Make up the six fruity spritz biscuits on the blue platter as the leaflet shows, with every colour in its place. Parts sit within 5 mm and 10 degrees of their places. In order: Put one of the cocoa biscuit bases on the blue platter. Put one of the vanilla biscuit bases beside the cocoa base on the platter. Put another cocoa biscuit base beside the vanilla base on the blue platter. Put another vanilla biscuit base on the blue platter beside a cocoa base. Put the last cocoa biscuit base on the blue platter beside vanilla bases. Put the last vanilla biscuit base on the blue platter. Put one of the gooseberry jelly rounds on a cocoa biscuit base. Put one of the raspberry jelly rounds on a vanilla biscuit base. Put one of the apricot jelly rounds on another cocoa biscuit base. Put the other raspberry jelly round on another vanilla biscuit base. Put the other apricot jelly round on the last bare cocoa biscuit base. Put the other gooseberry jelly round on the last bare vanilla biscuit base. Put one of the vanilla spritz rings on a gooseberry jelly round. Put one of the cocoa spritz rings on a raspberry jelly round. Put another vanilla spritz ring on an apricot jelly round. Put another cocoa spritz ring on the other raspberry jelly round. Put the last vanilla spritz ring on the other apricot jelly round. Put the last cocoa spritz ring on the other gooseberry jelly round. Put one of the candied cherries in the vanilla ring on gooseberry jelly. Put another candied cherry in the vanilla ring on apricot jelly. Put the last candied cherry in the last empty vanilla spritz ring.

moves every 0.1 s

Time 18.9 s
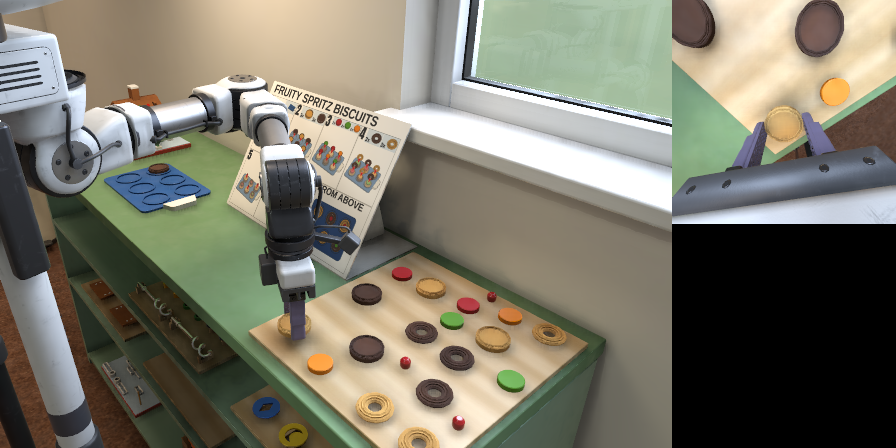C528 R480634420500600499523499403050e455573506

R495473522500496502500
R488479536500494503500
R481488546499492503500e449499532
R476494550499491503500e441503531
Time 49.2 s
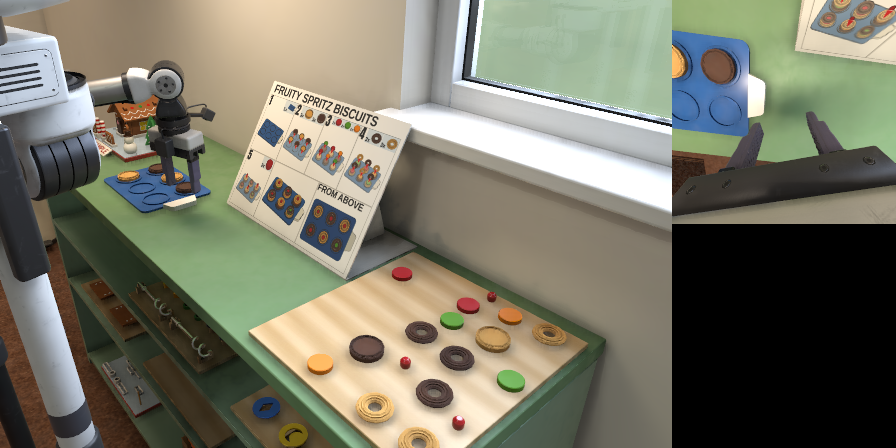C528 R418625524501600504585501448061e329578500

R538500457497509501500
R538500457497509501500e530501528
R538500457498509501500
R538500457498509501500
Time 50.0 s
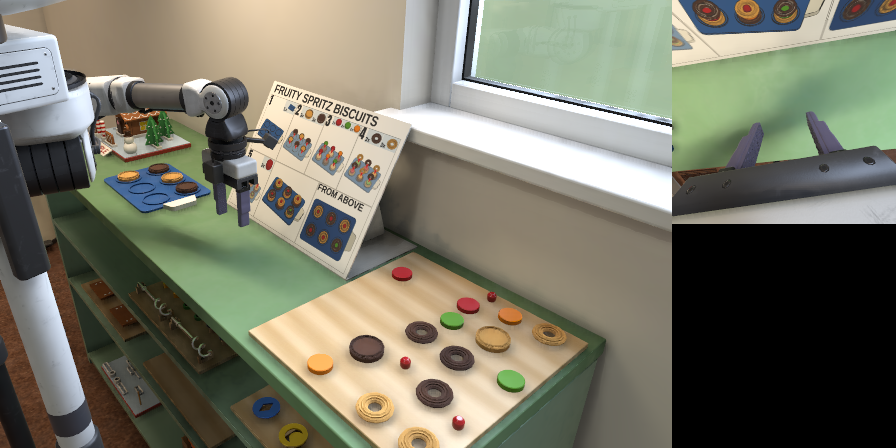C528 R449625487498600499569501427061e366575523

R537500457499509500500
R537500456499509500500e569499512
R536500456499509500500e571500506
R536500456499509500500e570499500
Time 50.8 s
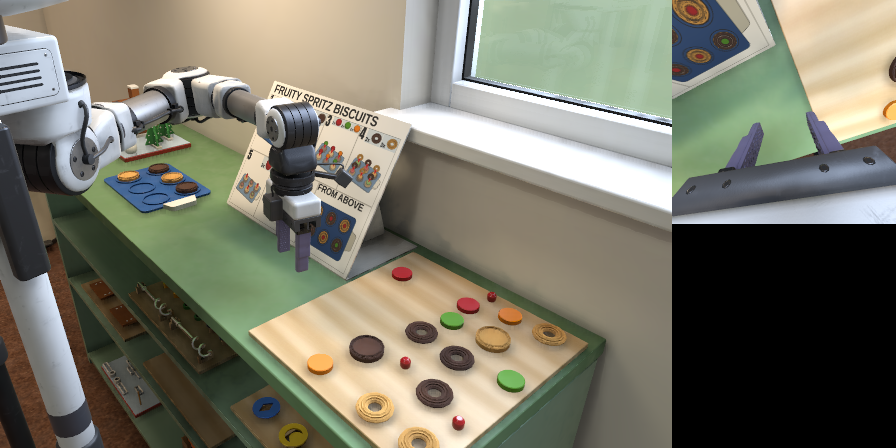C528 R480625449497600499546501411061e426573523

R535499456500510499500
R535499455500510498500
R535499455500510498500
R534500455500509498500
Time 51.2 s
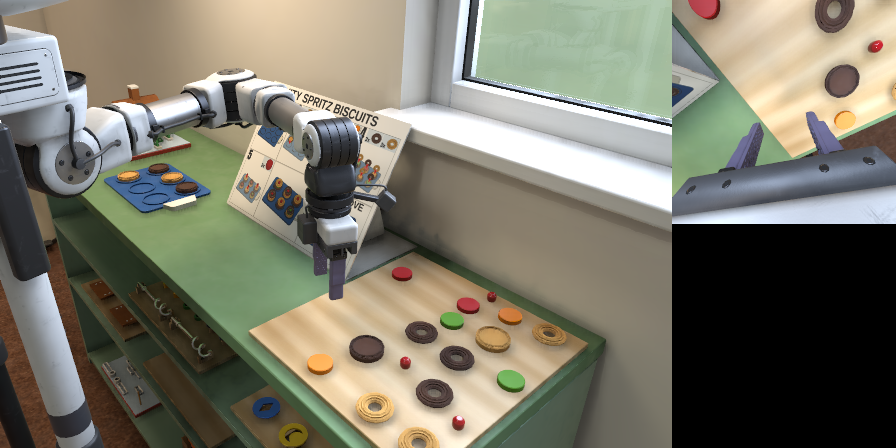C528 R495625429498600500532501405061e450571510

R532502456500509498500e543503462
R530506457500508498500
R524508464500506499500
R516508476500503499500
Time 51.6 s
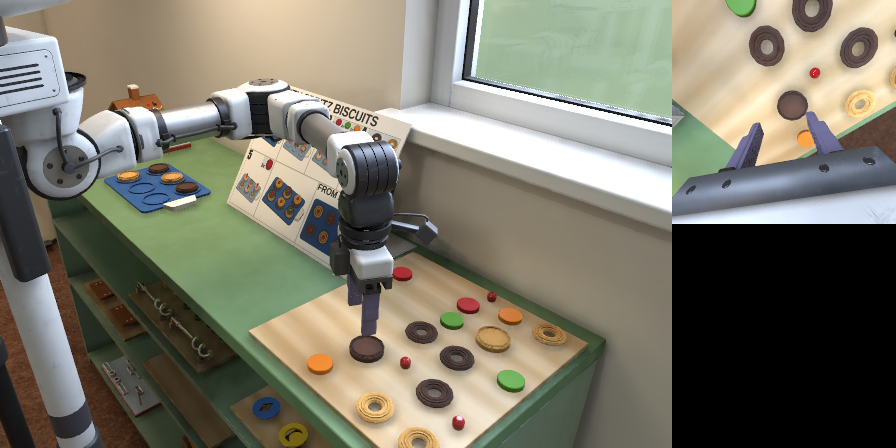C528 R506628412499600501522501403061e466572494

R508506487
hold
R500501500
hold
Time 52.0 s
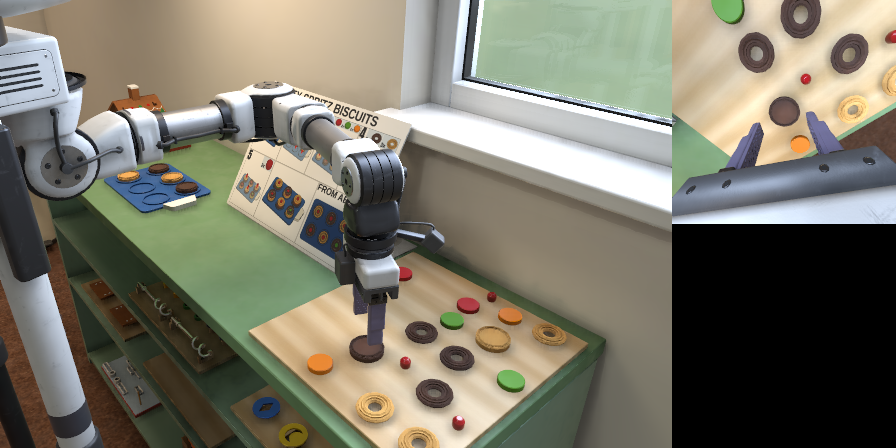C528 R508629410500600501522501403061e469572491

hold
R500500500
R500502500
R500511500
R500520500499501500500
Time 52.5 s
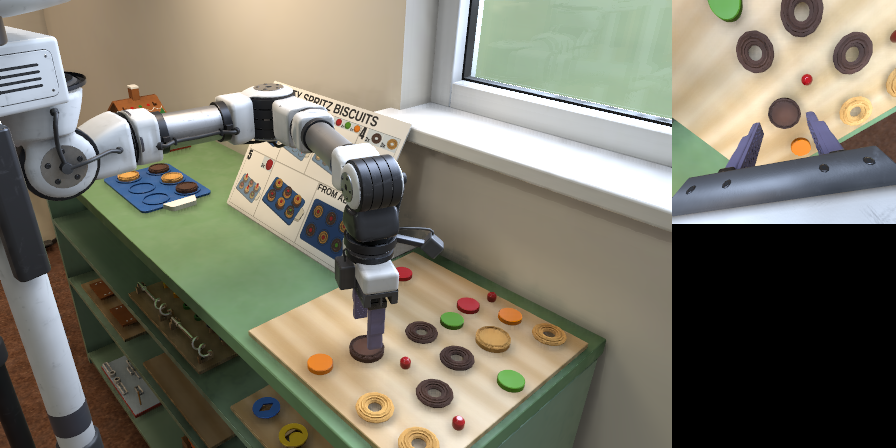C528 R507632410500600500522500403061e469573491

R501522500
R500517500
R500511500
R500507500
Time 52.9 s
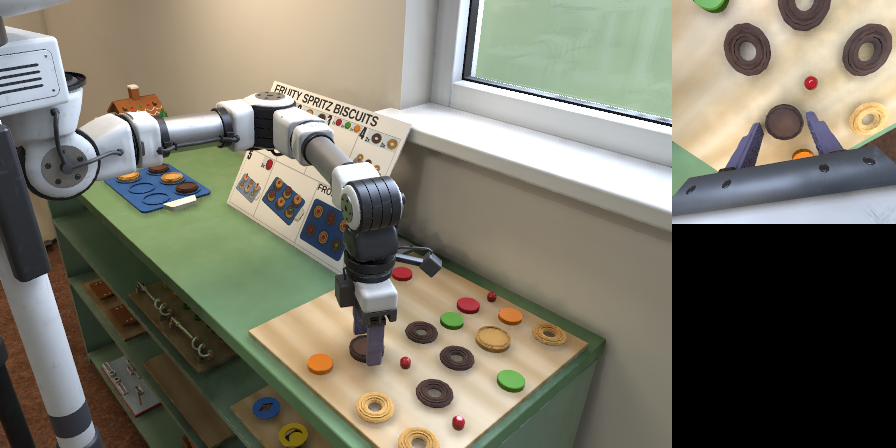C528 R508639410500600500522500402061e468577491

R500504500
hold
hold
R500500500500500500497
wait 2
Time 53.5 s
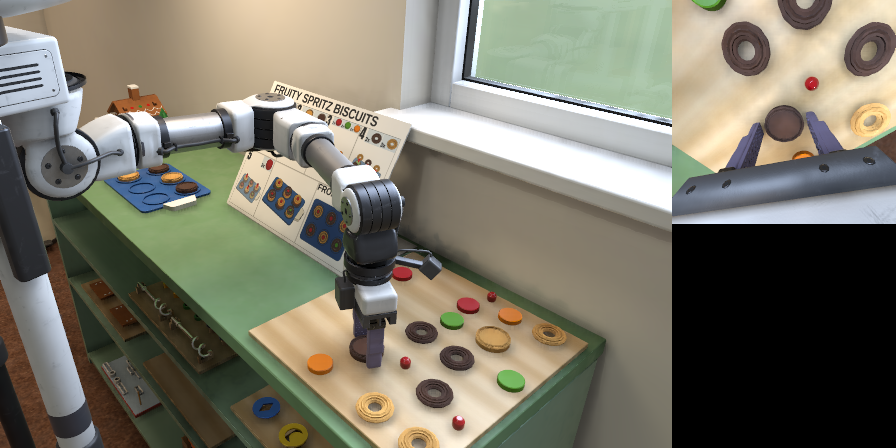C528 R508639410500600500522500402057e468578491

R500500500500500500497
hold
R500500500500500500497
hold
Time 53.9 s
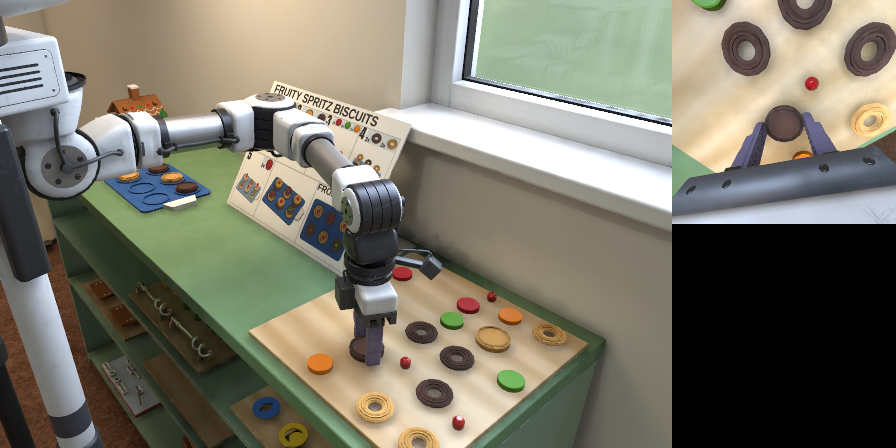C528 R508639410500600500522500402051e468578491

R500500500500500500497
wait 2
R500498500
R500491501500500500497
R499482502
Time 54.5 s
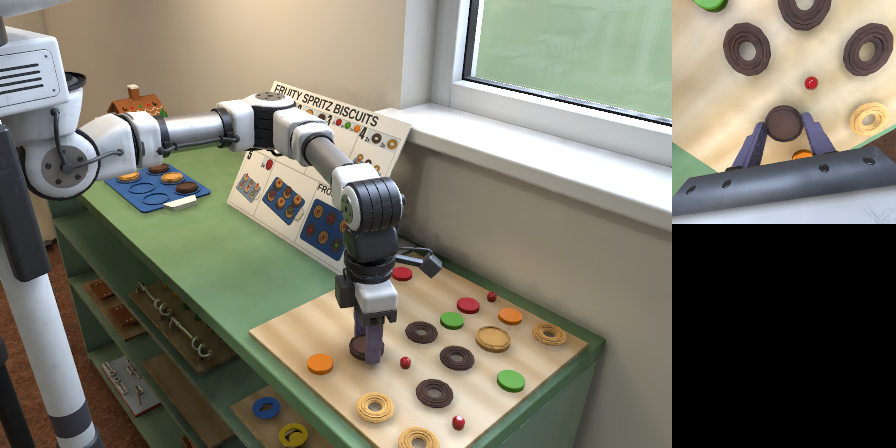C528 R508638410500600500522500402050e468577491

R494476509500498500500
R488473519500496501500
R479479530500495502500
R471487538500493502500e467499535
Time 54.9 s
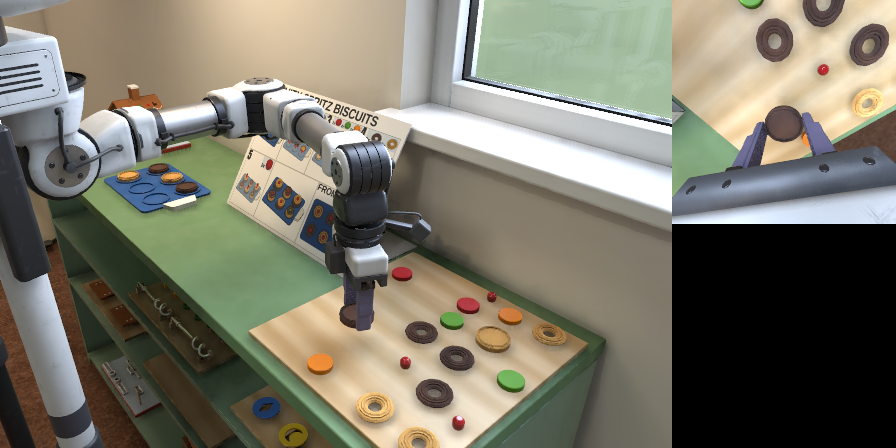C528 R503628418499600499526500403050e463572498

R467494543500492502500e460502537
R465497543499492502500
R465499543499492502500
R465498543500492502500
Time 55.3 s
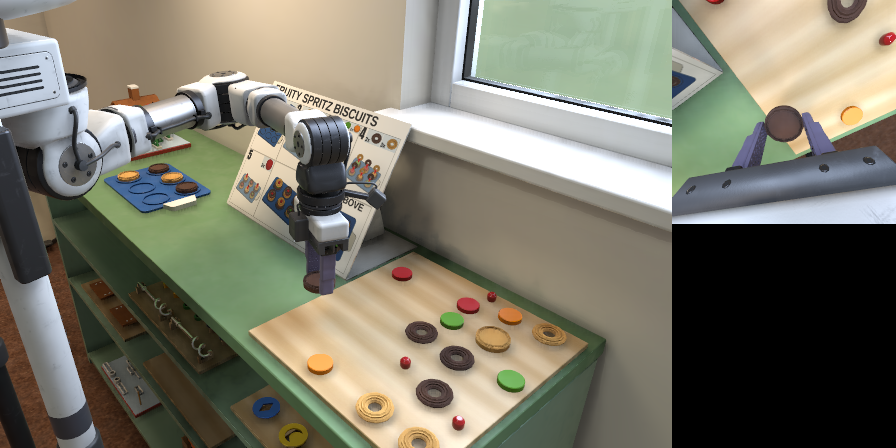C528 R488626437497600498538499407050e443572514

R465500543500492502500
R465500543500492501500
R464500543500492501500
R464500543500492502500
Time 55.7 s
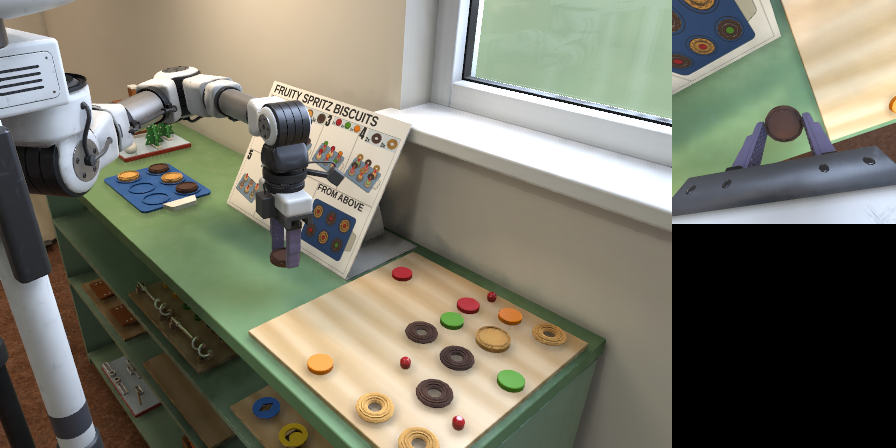C528 R473626455496600497548500412050e418573525

R464500542500492502500
R465500542500493501500
R465500542500493500500e431509498
R464500542500492501500
